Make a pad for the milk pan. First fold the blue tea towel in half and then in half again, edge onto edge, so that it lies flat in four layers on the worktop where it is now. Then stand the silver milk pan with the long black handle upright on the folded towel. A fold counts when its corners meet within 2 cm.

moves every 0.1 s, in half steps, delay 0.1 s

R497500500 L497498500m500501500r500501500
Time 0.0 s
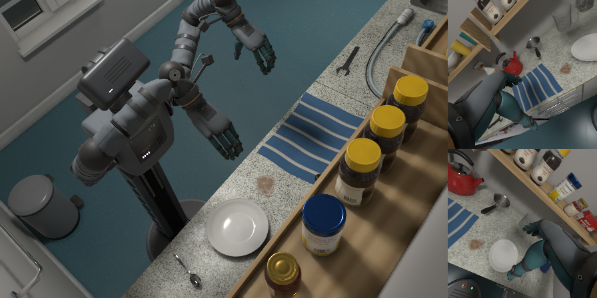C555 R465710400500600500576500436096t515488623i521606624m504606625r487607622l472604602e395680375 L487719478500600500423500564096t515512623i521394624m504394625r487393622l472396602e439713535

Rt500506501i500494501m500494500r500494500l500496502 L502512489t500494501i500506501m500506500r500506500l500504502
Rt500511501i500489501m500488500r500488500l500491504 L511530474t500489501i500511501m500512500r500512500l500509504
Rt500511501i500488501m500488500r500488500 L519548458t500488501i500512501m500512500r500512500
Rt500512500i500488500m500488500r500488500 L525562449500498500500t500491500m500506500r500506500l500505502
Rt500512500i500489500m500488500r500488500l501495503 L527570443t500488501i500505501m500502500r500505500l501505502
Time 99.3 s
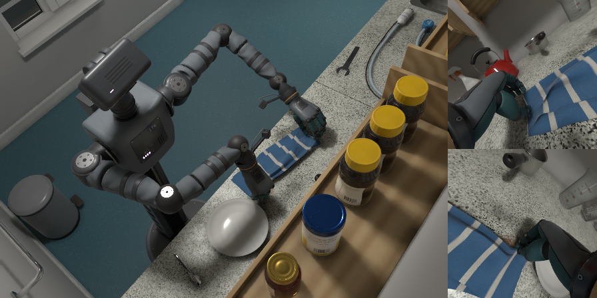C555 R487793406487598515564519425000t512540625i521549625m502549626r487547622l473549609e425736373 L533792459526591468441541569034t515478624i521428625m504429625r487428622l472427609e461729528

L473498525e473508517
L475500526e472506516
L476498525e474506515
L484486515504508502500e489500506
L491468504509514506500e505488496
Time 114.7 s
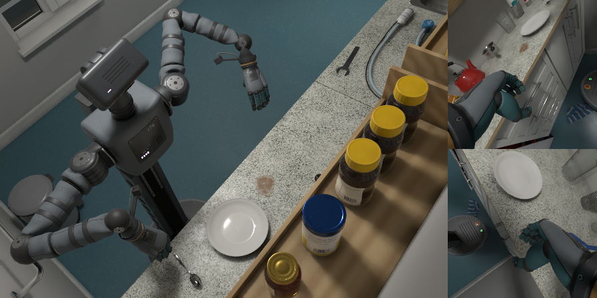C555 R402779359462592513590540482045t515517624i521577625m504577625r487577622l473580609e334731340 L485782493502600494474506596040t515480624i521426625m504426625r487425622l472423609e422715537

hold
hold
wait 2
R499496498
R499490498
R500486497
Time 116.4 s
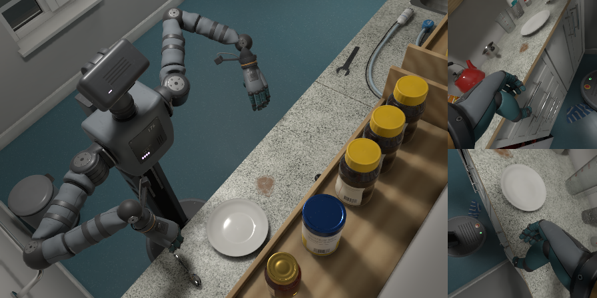C555 R412778364463592507592538490045t515517624i521577625m504577625r487577622l473580609e346730336 L485782492501600494474506596040t515480624i521426625m504426625r487425622l472423609e422714537

R532504523498488497500 L497500500
R532504523498488497500
R527502520498490497500
R514502512
hold
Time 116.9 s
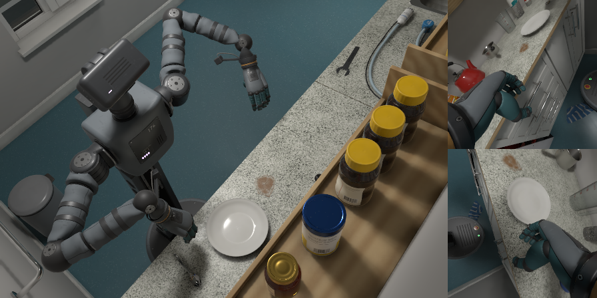C555 R421779370464593501593536500045t515517624i521577625m504577625r487577622l473580609e359730334 L485783492501600494474506596040t515480624i521426625m504426625r487425622l472423609e422714537

hold
hold
hold
R498498511507502500500
R498494534520506500500
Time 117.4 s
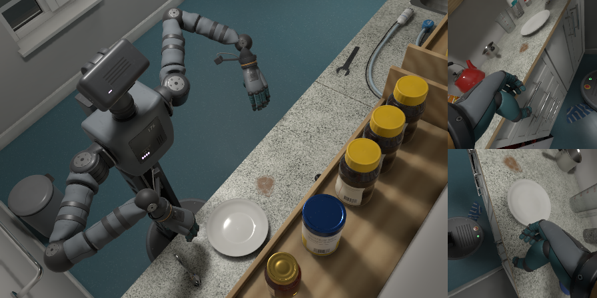C555 R422779370465594500594535500045t515517624i521577625m504577625r487577622l473580609e359730334 L485783492501600494474506596040t515480624i521426625m504426625r487425622l472423609e422714537

R496488562537514500500e503520500
R497476587554520502500e502530499
R496458598568524507500e497534500
R493442598574526512500e496542501
R492432586574528515500e492544503
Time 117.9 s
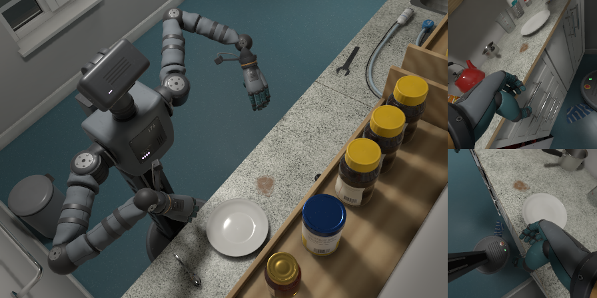C555 R422773391466584542593537501045t515517624i521577625m504577625r487577622l473580609e359735334 L485782492501600494474506596040t515480624i521426625m504426625r487425622l472423609e422714537

R491428569568524517500e494540505 L497500500
R493432548558520517500e491532504
R494450529542514513500e494524505
R495474514522506506500
R496490505508502501500
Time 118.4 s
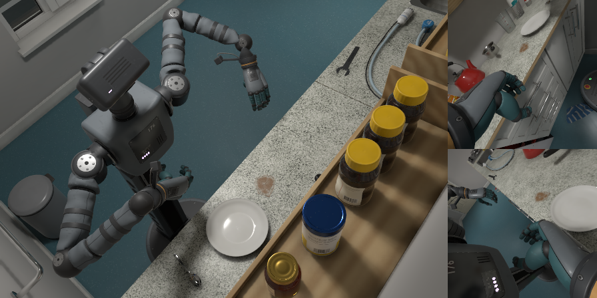C555 R421753409471541586588548507045t515517624i521577625m504577625r487577622l473580609e358745335 L485783492501600494474506596040t515480624i521426625m504426625r487425622l472423609e422714537

hold
hold
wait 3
R497502500
hold
hold
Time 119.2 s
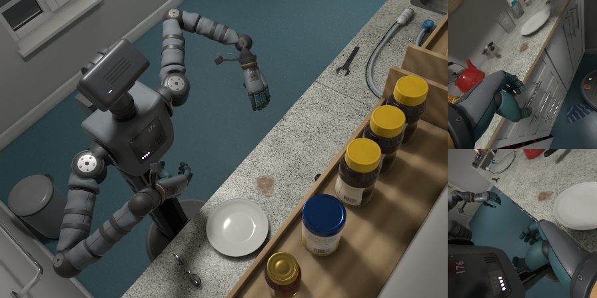C555 R421752410472538588587548508045t515517624i521577625m504577625r487577622l473580609e357745335 L485783492501600494474506596040t515480624i521426625m504426625r487425622l472423609e422714537

R512476493501502494500 L482508513503496500500
R530452487500506487500 L469520525506492501500
R542436483501510482500 L472532526506492501500
R548426481502510479500 L477544519504494502500
R553422481502510479500 L487552510
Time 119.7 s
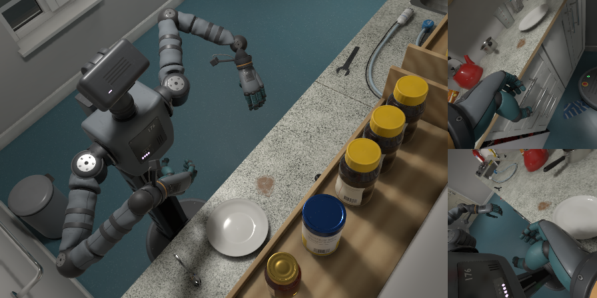C555 R428743408478540589591541504045t515517624i521577625m504577625r487577622l473580609e361743334 L480787497501600497469503595040t515480624i521426625m504426625r487425622l472423609e418714537

R554424482503512478500 L495556504
R551424482503512478500 L498558501
R548422481503512478500 L496558501
R544418485503510478500e532466503 L496556501502500499500
R539416489503510478500 L497556500
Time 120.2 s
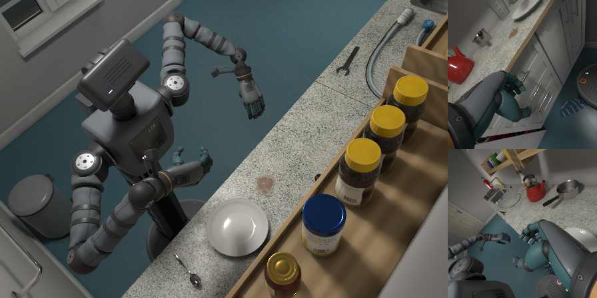C555 R444722402496541591598521495045t515517624i521577625m504577625r487577622l473580609e372737334 L479803498500600498468502595040t515480624i521426625m504426625r487425622l472423609e421721538

R534414492505510479500 L497556500
R529410496505508479500 L497556500
R523408498505506479500 L497556500e528528501
R516406501505506479500 L497554500
R510406503505508479500 L497546500
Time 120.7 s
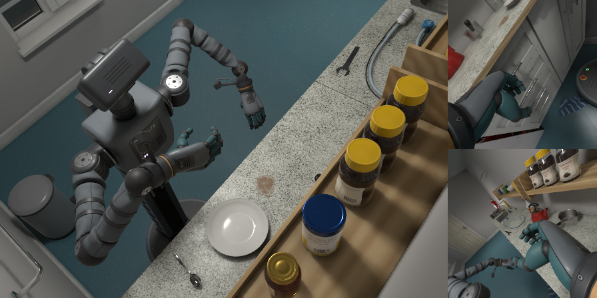C555 R454697400511537592599501488045t515517624i521577625m504577625r487577622l473580609e381727336 L479819498500600498468502595040t515480624i521426625m504426625r487425622l472423609e428729539

R501404504505508479500 L497534500
R492402506502506479500 L497518500
R487404510499506478500
R480406513499506478500
R472406513501506477500
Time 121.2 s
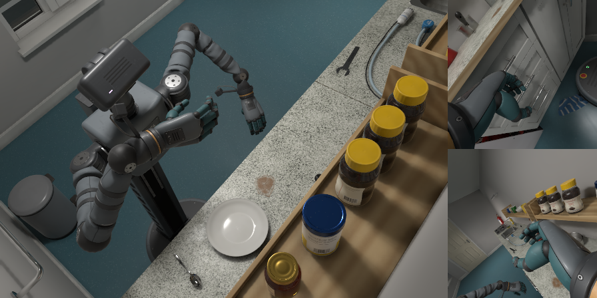C555 R456670402524533592597482482045t515517624i521577625m504577625r487577622l473580609e386714341 L479827498501600498468502595040t515480624i521426625m504426625r487425622l472423609e431734539

R468408514501506477500e492450519
R463410517499506478500
R457414522500504480500
R452418526500502480500
R449422528499502478500
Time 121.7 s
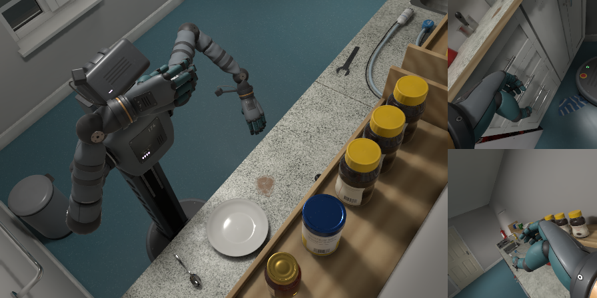C555 R448645407534528590590463477045t515517624i521577625m504577625r487577622l473580609e385700347 L479827498501600498468502595040t515480624i521426625m504426625r487425622l472423609e431734539

R443426530500502480500
R439428532502502479500
R438428534502502479500
R438430534500500480500
R439430532500500480500
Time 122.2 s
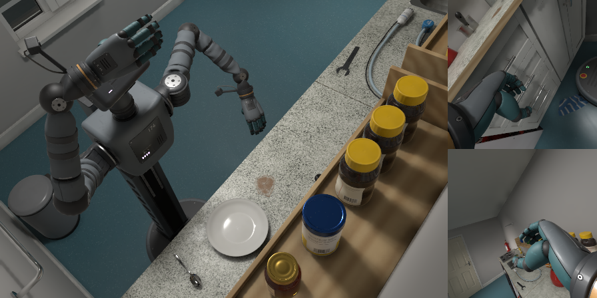C555 R433624416541521589580445476045t515517624i521577625m504577625r487577622l473580609e380689354 L479827498501600498468502595040t515480624i521426625m504426625r487425622l472423609e431734539

R443432530500502480500
R445436531498502481500
R452446526501502484500
R462458519500500487500
R479476508
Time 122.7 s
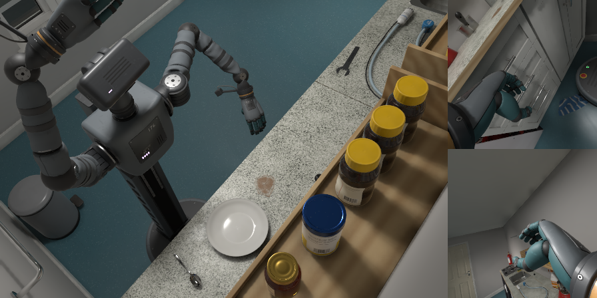C555 R419606425545514588569432476045t515517624i521577625m504577625r487577622l473580609e376679364 L479827498501600498468502595040t515480624i521426625m504426625r487425622l472423609e431734539

R491494502
hold
hold
hold
hold
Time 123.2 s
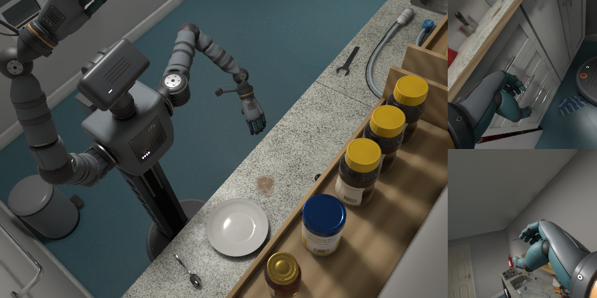C555 R417603426545513588568430476045t515517624i521577625m504577625r487577622l473580609e375677366 L479827498501600498468502595040t515480624i521426625m504426625r487425622l472423609e431734539

R496498501 L498500501
R494498499 L500500503
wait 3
L499500498
R497506500e497506500 L499506498e503506500
R497514500e498514501 L497514500e500514500
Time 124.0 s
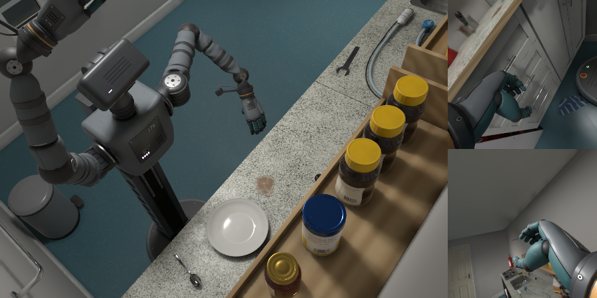C555 R417602426545513588568430476045t515517624i521577625m504577625r487577622l473580609e375677366 L479827499501600498468502595040t515480624i521426625m504426625r487425622l472423609e431734539

R494520499e500522503 L497520500e500522500
R494528499e501528502 L497526500e500528500
R497534500e501534502 L497532500e500534500
R497540500e502540499 L497538500e500540500
R496546498e500544493 L497544500e502546499
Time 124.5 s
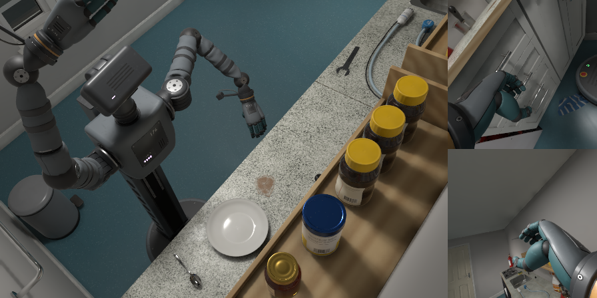C555 R417609426545513588568430476045t515517624i521577625m504577625r487577622l473580609e375684366 L479834499501600498468502595040t515480624i521426625m504426625r487425622l472423609e431741539

R496548498e500546490 L499548498e503548500
R494542499e500542497 L499542498e503542500
R494540499e500540500 L498540501e502540499
R496540501e500540500 L498538501e500540500
R497540500e500540500 L497538500e500540500
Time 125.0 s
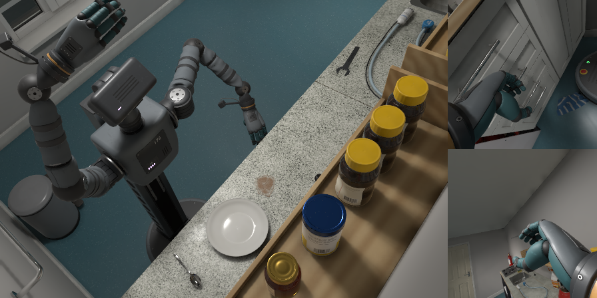C555 R417622426545513588568430476045t515517624i521577625m504577625r487577622l473580609e375696365 L479847498501600498468502595040t515480624i521426625m504426625r487425622l472423609e432753539

R496540498e500540500 L497538500e500540500
R496538498e501538502 L497536500e500540500
R494536499e501536504 L500534500e500538500
R496538501e501538502 L497538500e500540500
R496538501e500538500 L497538500e500540500
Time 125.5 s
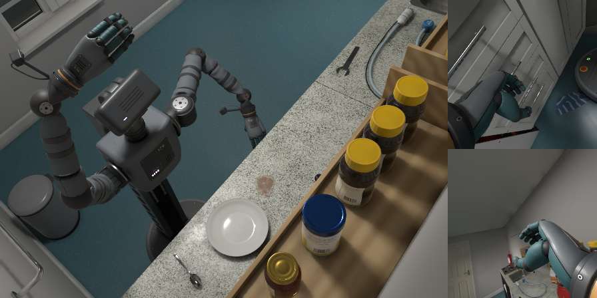C555 R417633426545513588568430476045t515517624i521577625m504577625r487577622l473580609e375707365 L479858498501600498468502595040t515480624i521426625m504426625r487425622l472423609e432764539

R496538498e500538500 L500536500e500538500
R496538498e501538502 L500536500e500538500
R497538500e501538502 L497536500e500538500
R496536501e501538502 L497536500e500538500
R496536501e501538502 L497538500e500538500
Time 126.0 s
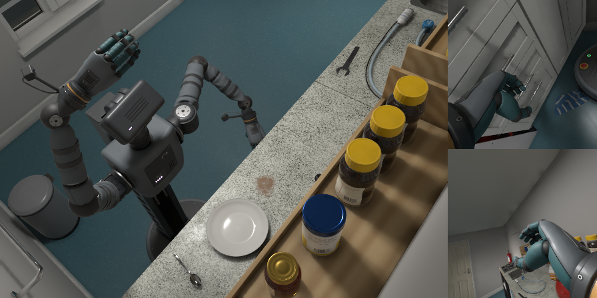C555 R417644426545513588568430476045t515517624i521577625m504577625r487577622l473580609e375718364 L479869498501600498468502595040t515480624i521426625m504426625r487425622l472423609e432774539

R494538499e501538502 L497538500e500538500
R497538500e500538503 L499536498e500538500
R497540500e500540500 L500538500e500540500
R496540501e500540500 L498538501e500540500
R496538498e501538502 L497536500e500540500
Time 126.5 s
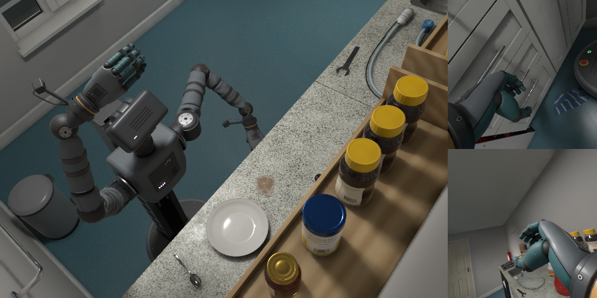C555 R417654426545513588568430476045t515517624i521577625m504577625r487577622l473580609e375729365 L479879498501600498468502595040t515480624i521426625m504426625r487425622l472423609e432785539

R496538498e500540500 L497538500e500540500
R496538498e500538500 L499538498e500540500
R496540498e500540500 L500538500e502540499
R496540501e501540502 L498538501e500540500
R496538501e501540502 L497538500e500540500
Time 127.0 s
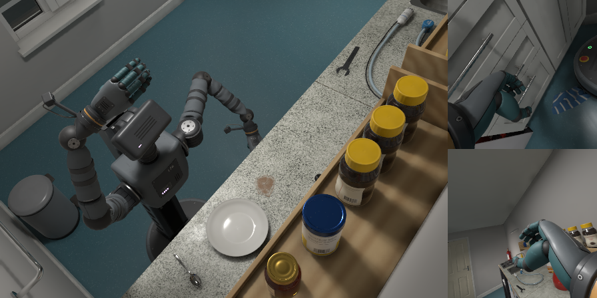C555 R417665426545513588568430476045t515517624i521577625m504577625r487577622l473580609e375740364 L479890498501600498468502595040t515480624i521426625m504426625r487425622l472423609e432796539

R496538501e501538502 L499538498e500538500
R496540498e500540500 L499538498e500540500
R497540500e500540500 L498538501e500540500
R497538500e501538502 L498536501e500538500
R496536501e501538502 L498536501e500538500
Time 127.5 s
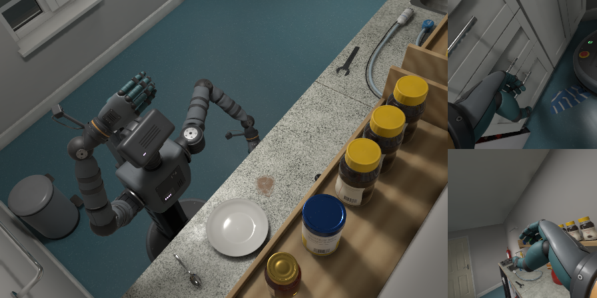C555 R417677426545513588568430476045t515517624i521577625m504577625r487577622l473580609e375751365 L479901498501600498468502595040t515480624i521426625m504426625r487425622l472423609e431807539

R494538499e500538500 L499538498e500540500
R496538498e500538500 L499538498e500540500
R497534500e501536504 L499532498e500536500
R497528500e501532512 L497526500e497530500
R497520500e501524512 L498520501e497524500
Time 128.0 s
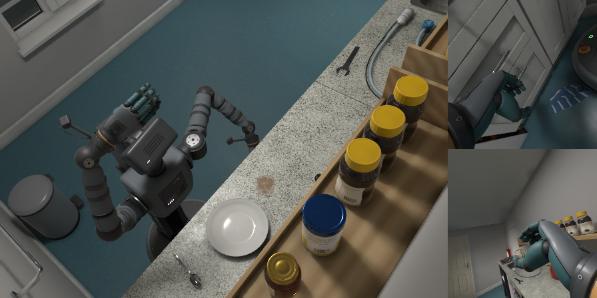C555 R417687426545513588568430476045t515517624i521577625m504577625r487577622l473580609e375761365 L479912498501600498468502595040t515480624i521426625m504426625r487425622l472423609e431818539

R496512501e499514506 L500512500
Re500506500
R496502498 L497502500
hold
hold
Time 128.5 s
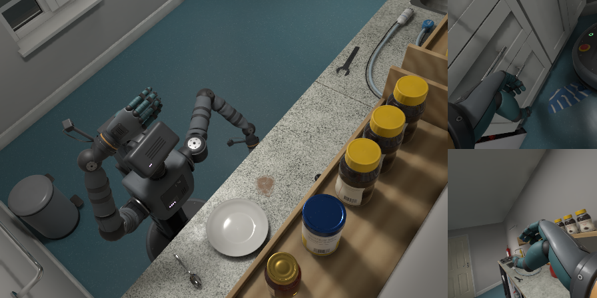C555 R417690426545513588568430476045t515517624i521577625m504577625r487577622l473580609e375765367 L479915498501600498468502595040t515480624i521426625m504426625r487425622l472423609e431821539

hold
hold
R497506500e500506500 L499504498e502506499
R497514500e500514500 L499512498e502514499
R497520500e501522502 L499520498e500522500
R494526499e501528502 L498526501e500528500
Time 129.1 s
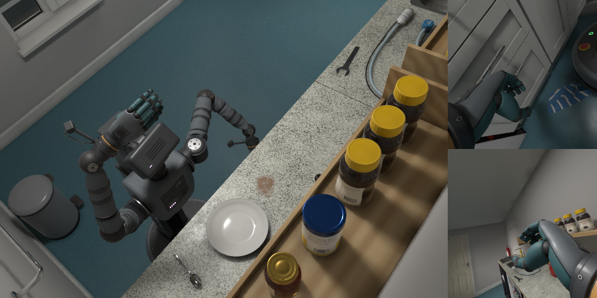C555 R417692426545513588568430476045t515517624i521577625m504577625r487577622l473580609e375766366 L479917498501600498468502595040t515480624i521426625m504426625r487425622l472423609e431823539

R496534501e500534500 L498532501e500534500
R497542500e500540497 L498540501e502540499
R497546500e500544493 L499546498e503546500
R496546498e500544493 L499546498e503546500
R497544500e499542496 L500542500e502542499
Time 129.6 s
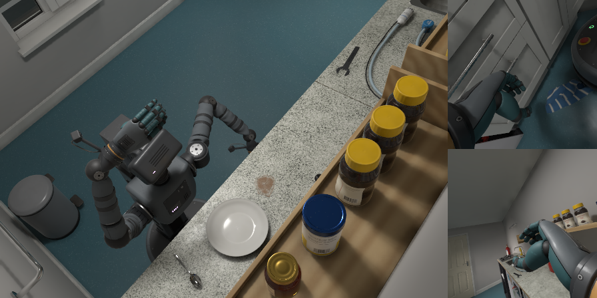C555 R417703426545513588567430476045t515517624i521577625m504577625r487577622l473580609e375776365 L479928498500600498468502595040t515480624i521426625m504426625r487425622l472423609e431833539

R497540500e500540500 L500538500e500540500
R497540500e502540499 L498540501e500542500
R494538499e501538502 L498538501e500538500
R496538498e500540500 L500536500e500538500
R497538500e500538503 L499536498e500538500
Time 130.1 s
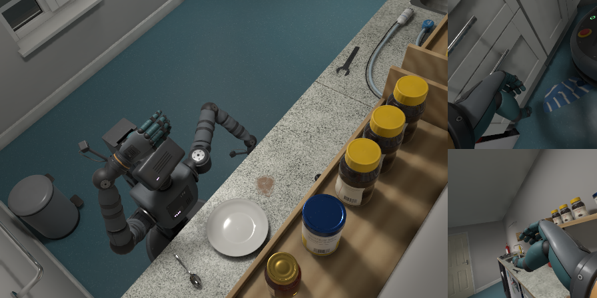C555 R417714426545513588568430476045t515517624i521577625m504577625r487577622l473580609e375787365 L479939499501600498468502595040t515480624i521426625m504426625r487425622l472423609e432844539

R497540500e501540502 L499538498e500540500
R496542501e500542500 L498542501e500542500
R497540500e500540500 L500540500e500542500
R497538500e501538502 L500536500e500540500
R497538500e501538502 L499536498e500538500
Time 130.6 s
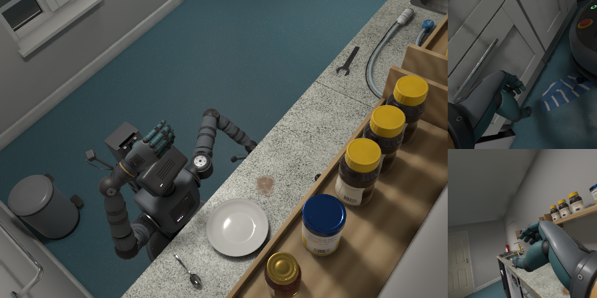C555 R417726426545513588568430476045t515517624i521577625m504577625r487577622l473580609e375799365 L479951498501600498468502595040t515480624i521426625m504426625r487425622l472423609e432855539

R497540500e500540500 L497540500e500540500
R497540500e500540500 L498540501e500540500
R497538500e500540500 L500538500e500540500
R496538498e500538500 L500536500e500538500
R496538498e501538502 L499536498e500538500
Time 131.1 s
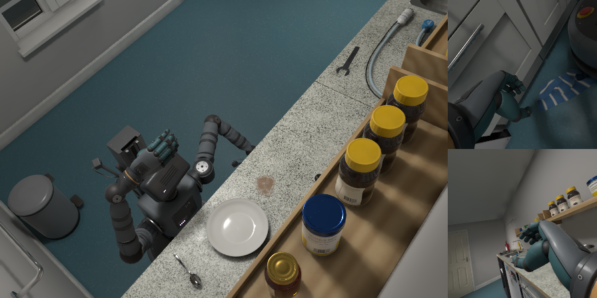C555 R417737426545513588568430476045t515517624i521577625m504577625r487577622l473580609e375810365 L479962498501600498468502595040t515480624i521426625m504426625r487425622l472423609e432866539

R497540500e500540500 L498540501e500540500
R498540501e500540500 L498538501e500540500
R496538501e501538502 L500536500e500538500
R494538499e501538502 L499538498e500540500
R497538500e500538503 L499536498e500540500
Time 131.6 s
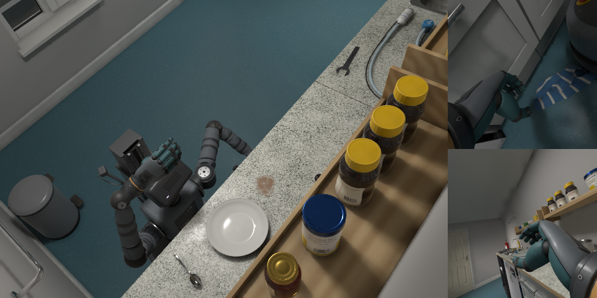C555 R417748426545513588568430476045t515517624i521577625m504577625r487577622l473580609e375821365 L479972499501600498468502595040t515480624i521426625m504426625r487425622l472423609e432877539

R499538498e500538503 L500536500e500538500
R497540500e500540500 L498540501e500542500
R497540500e502540499 L500540500e500542500
R497538500e501538502 L500536500e500538500
R497540500e500540500 L500540500e502540499
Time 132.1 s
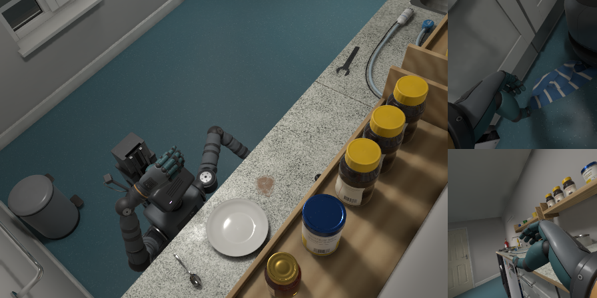C555 R417759426545513588568430476045t515517624i521577625m504577625r487577622l473580609e375832365 L479984498501600498468502595040t515480624i521426625m504426625r487425622l472423609e431888539

R497540500e500540500 L500540500e500540500
R497538500e501538502 L500536500e500538500
R497536500e501538502 L497536500e500538500
R497536500e500538503 L499536498e500538500
R497534500e500536507 L500532500e498536501
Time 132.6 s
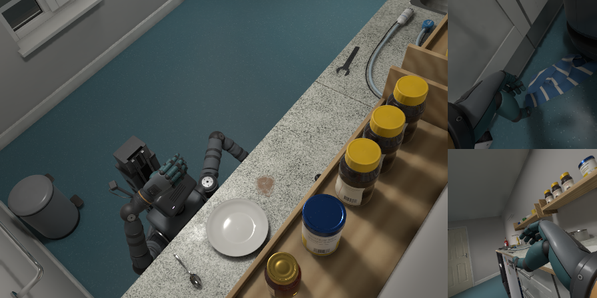C555 R417769426545513588568430476045t515517624i521577625m504577625r487577622l473580609e375843365 L479994498500600498468502595040t515480624i521426625m504426625r487425622l472423609e431899539

R497526500e501530512 L500524500e496530501
R496518501e502522509 L500516500e497522500
R496512501e500512503 L500510500
L500504500
hold
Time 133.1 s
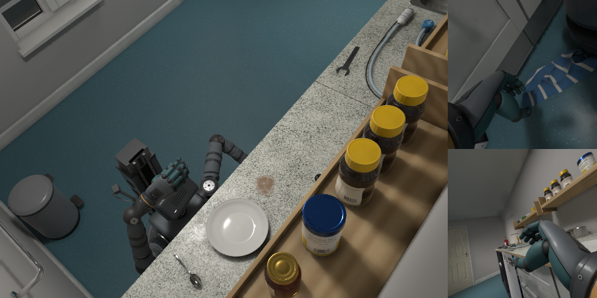C555 R417775426545513588568430476045t515517624i521577625m504577625r487577622l473580609e375850367 L479999498501600498468502595040t515480624i521426625m504426625r487425622l472423609e431906539

hold
hold
R499506498 L500506500
R497520500e500520497 L499520498e503520500
R497534500e501534502 L499534498e500534500
R498538501e501540504 L498538501e500540500
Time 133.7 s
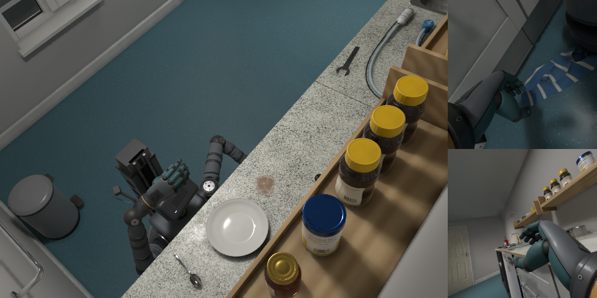C555 R417778426545513588568430476045t515517624i521577625m504577625r487577622l473580609e375852366 L479999498501600498468502595040t515480624i521426625m504426625r487425622l472423609e431908539

R498532501e501534504 L498532501e498534501
R497518500e500520503 L500518500
Re500506500
hold
hold
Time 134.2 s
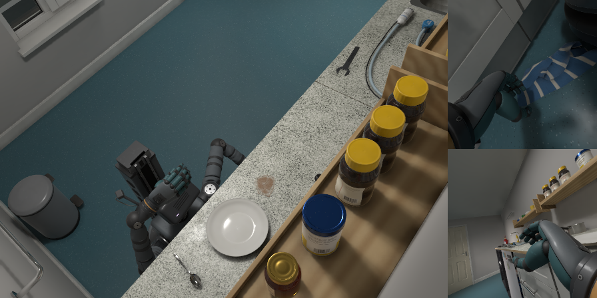C555 R417783426545513588568430476045t515517624i521577625m504577625r487577622l473580609e375858367 L479999498501600498468502595040t515480624i521426625m504426625r487425622l472423609e431915539

hold
hold
Le486514501
Le471530501
Le466536501
Le466540498
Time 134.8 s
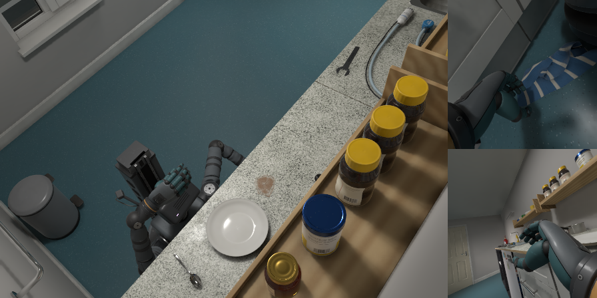C555 R417784426545513588568430476045t515517624i521577625m504577625r487577622l473580609e375858366 L479999498501600498468502595040t515480624i521426625m504426625r487425622l472423609e428918539

L500498500e466544495
Le467546492
L505506496500502500500t500495500i500505500m500505500r500505500l500504500e484542492
L518520487500504500500e515532494
L528530481500504500500t500499500i500499500m499500500l500504500
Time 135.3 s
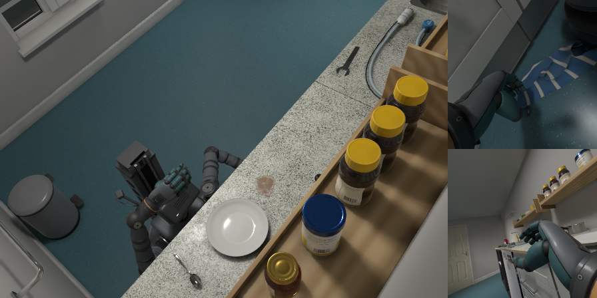C555 R417784426545513588568430476045t515517624i521577625m504577625r487577622l473580609e375858367 L480999498500600498469502595035t515478624i521428625m504428625r487428622l472425609e420930538

L533534481502506499500t500493499i500503500m500502500
L530536480502506499500t500499500i500501500m500501500e539532489
L526538478t500496499i500503499e520552480
L519538478500502500500t500502501i500501500e497576470
L508536481e483584460
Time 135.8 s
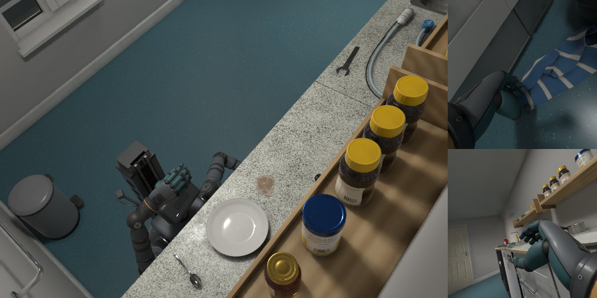C555 R417784426545513588568430476045t515517624i521577625m504577625r487577622l473580609e375858366 L488999492500600499473501596028t515474624i521431625m504431625r487430622l472428609e430940535

L504526485i500500501e482564466
L502510493e491528482
Le498506497
hold
hold
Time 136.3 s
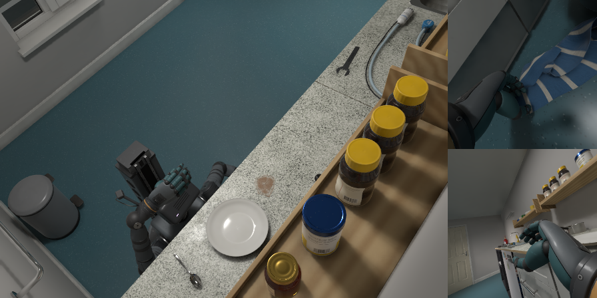C555 R417784426545513588568430476045t515517624i521577625m504577625r487577622l473580609e375858366 L489999489500600499473501596030t515476625i521431626m504431625r487430622l472428609e427953528

hold
L500500500
hold
hold
L502498499
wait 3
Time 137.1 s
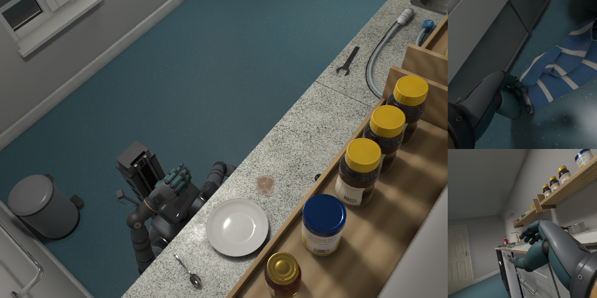C555 R417784426545513588568430476045t515517624i521577625m504577625r487577622l473580609e375858367 L489999489500600499473501596030t515476625i521431626m504431625r487430622l472428609e427953528

L500502500
hold
L500502500
L500502500
L500502500
L500502500
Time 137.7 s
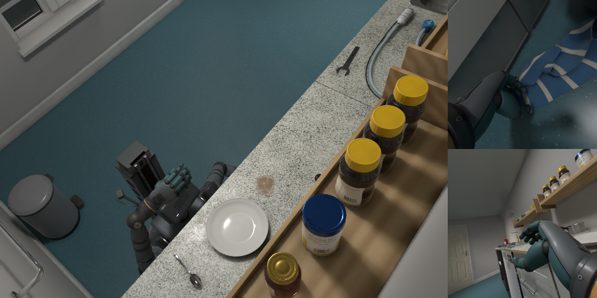C555 R417784426545513588568430476045t515517624i521577625m504577625r487577622l473580609e375858367 L489999489500600499473501596030t515476625i521431626m504431625r487430622l472428609e428953528

hold
L500502500
hold
hold
L500502500
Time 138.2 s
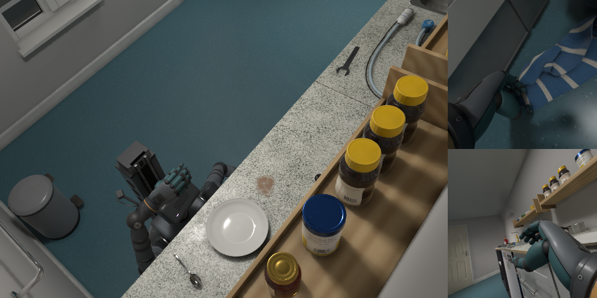C555 R417784426545513588568430476045t515517624i521577625m504577625r487577622l473580609e375858367 L489999489500600499473501596030t515476625i521431626m504431625r487430622l472428609e428953528

hold
hold
hold
Le493512490
hold
